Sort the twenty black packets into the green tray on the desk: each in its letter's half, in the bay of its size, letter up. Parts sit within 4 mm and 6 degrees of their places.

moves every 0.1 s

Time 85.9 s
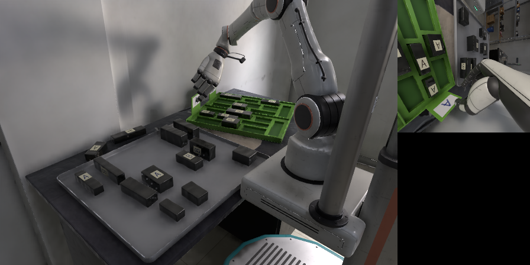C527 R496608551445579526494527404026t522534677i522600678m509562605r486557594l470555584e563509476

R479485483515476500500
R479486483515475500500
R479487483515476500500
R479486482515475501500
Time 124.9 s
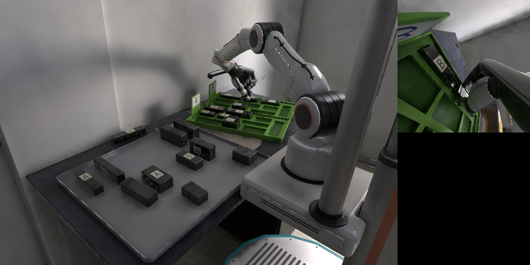C527 R565632609548585480541498591015t521542676i521592678m510564589r485561579l469560572e555539498

Ri500501500
R500497499t500499500i500501500
R501494499t500498500i500501500
R500489498501500501500i500502500
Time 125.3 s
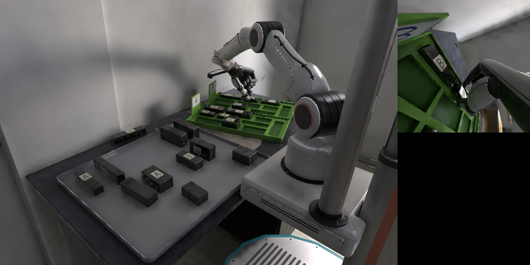C527 R565631608548585480541498591019t521539676i522594678m510564589r485561579l469560572e556538498

R499481496501500503500
R497475493502501504500t500498500m500499502r500499501l500499501
R489475483503502506500t500498500m500499507r500500505l501497504
R479479471503502507500t500498500m499499508r500498505l502496506
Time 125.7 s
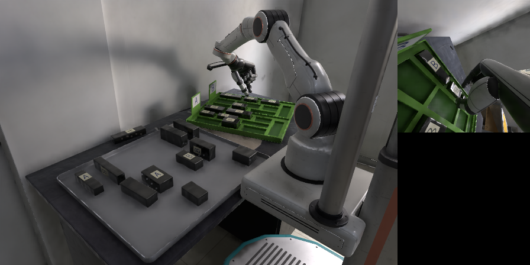C527 R561622603541589483543498590021t521538676i521595678m510563594r485560582l469558575e557529492

R470485460503502507500i500501500m499499505r500497509l501498505
R463490452503503508500m500497506r500499506
R460492448503503508500m500498506r500500505l500500502
R459493447503503508500r500500503l501500502
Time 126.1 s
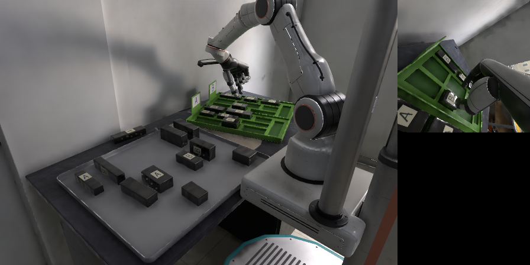C527 R544618583530595487546497589020t521537676i522597678m509560601r486558590l469556580e555513478

R459493447502503508500m500500503r500500503l501500502
R460494447502503508500m500501503r500500503l501500502
R459494447502503507500r500500502l500500502
R459494447502502507500l500500503
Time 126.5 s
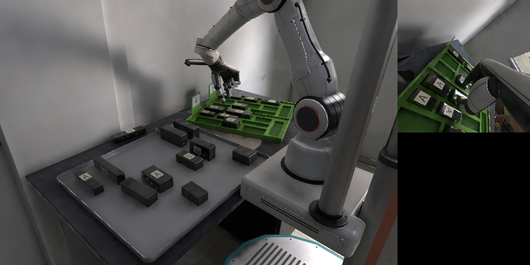C527 R526616561519598492549497587021t521537676i522597678m509561604r486558593l469556582e554503463

R458494447503502508500m500501501
R459494447503503508500
R460494448502503508500l501499501
R459494447502502508500
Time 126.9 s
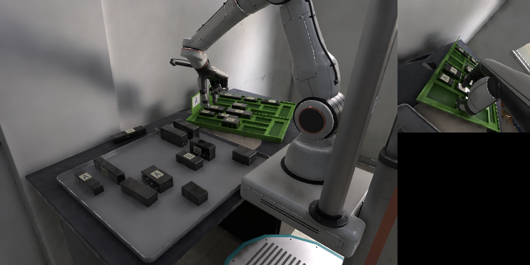C527 R507614538507600498553498585021t521537676i522597678m509561605r486558593l470555585e554497450

R459495446503502508500
R459497447503503508500
R460499448502503507500
R459501448503502507500
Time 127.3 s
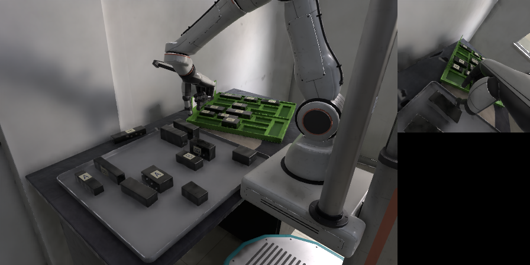C527 R489613516497600505556498583021t521537676i522597678m509561605r486557593l470555585e553495440

R459503447503502508500
R458504447503502508500
R458504447503502508500
R458504448503502508500
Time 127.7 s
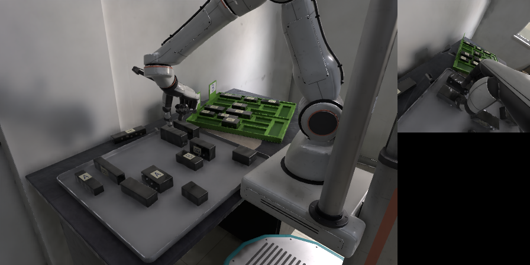C527 R470614493486598512559498581021t521537676i522597678m509561605r486557593l470555585e547496433

R459504448503502508500
R458505447504501508500
R459504448504501507500
R458504447504502507500
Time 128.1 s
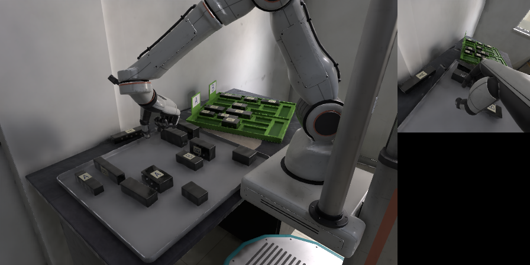C527 R452616471476595520562499579021t521537676i522597678m509561605r486557593l470555585e538499426

R457505446504502508500
R457505447504502508500
R459505449504502507500
R460506450504501507500
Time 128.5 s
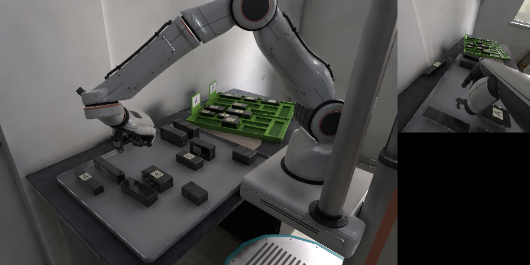C527 R434618449468590529565499576021t521537676i522597678m509561605r486557593l470555585e525508416

R467509458504501507500
R474510467504501507500
R485510482
R493508491501499503500
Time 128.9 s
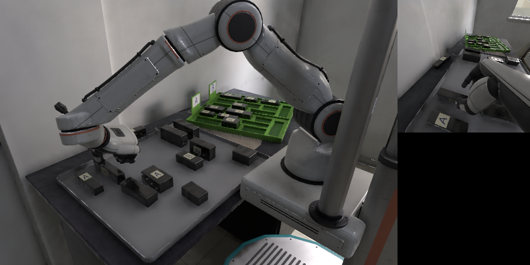C527 R424622437463586534567499575021t521537676i522597678m509561605r486557593l470555585e517518408

hold
hold
R500499500
hold
R501500500t500497500i500502500
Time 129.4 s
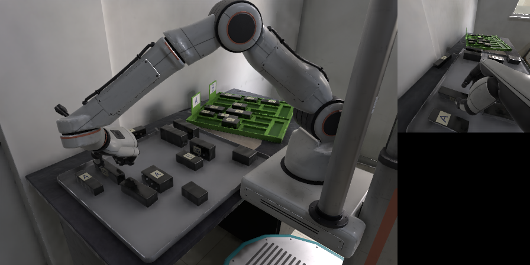C527 R423623437461586534566500575021t521537676i522597678m509561605r486557593l470555585e516518407

R500502502499500500500
R499504504
R500506504
R501508502
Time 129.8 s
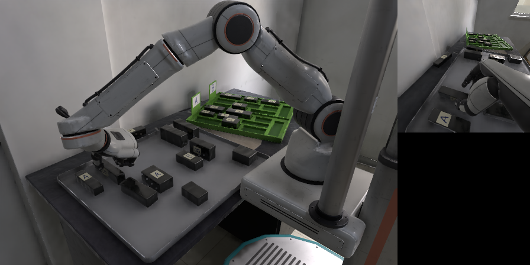C527 R423625438462586533566501575025t521534676i522599678m509562605r486557593l470555585e515519408

R501512500
R501515500
R501513500
R501510500
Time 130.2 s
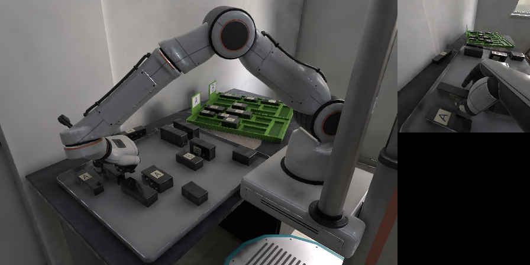C527 R423631438462586533566501575025t521534676i522599678m509562605r486557593l470555585e513521407

hold
hold
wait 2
Rt500502500i499498500
Rt500508500i499493500
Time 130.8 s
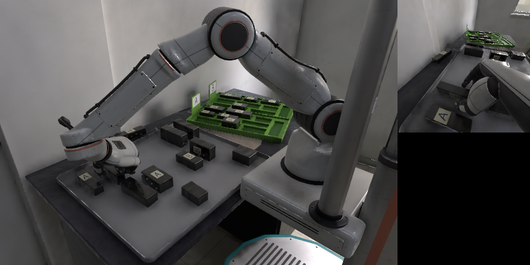C527 R423632438461586533566501575025t521534676i522598678m509562605r486557593l470555585e513522407

Rt500511500i500489500
Rt500510500i501489500
Rt501502500i501495499l500500499
Rt502515496i503484495m500500497r500500497l500501497
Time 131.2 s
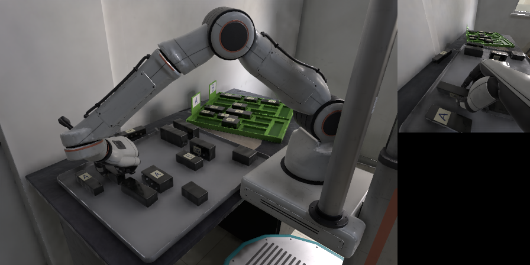C527 R423632438461586533566501575013t521542677i522590679m509561605r486557593l470555585e513522407

Rt503529490i505471489m500499495r500500496l501501496
Rt504536486i506467486m500500495r500500496l501501496
Rt504534487m500500495r500500496l501501496
R501494501t504536487i505464485m500500495r500500496l501501497
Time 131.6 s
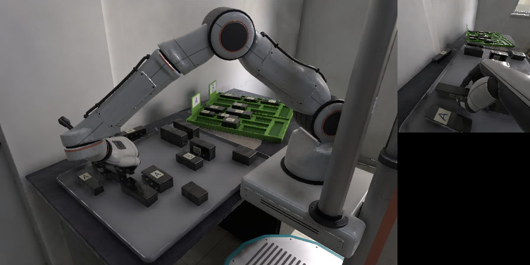C527 R423632438461586533566501575009t521545675i527589678m509561599r486557589l470556580e513522407

R501488501499501499500t505535487m500500496r500501496l501501497
R501478501496504496500t507535487m500500496r500501496l500501497
R501470501493507493500m500500496r500501496l500501497
R507465500489511489500
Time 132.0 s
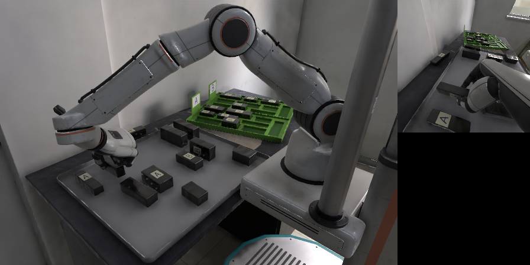C527 R423624438468590530570501571010t521544676i522588678m510562594r486558584l470558576e514520409

R517464497485515487500m500501496r500501497l500501497
R532466493482517487500
R545468490481517487500m500502498r499502498l500501498
R553469489481517488500
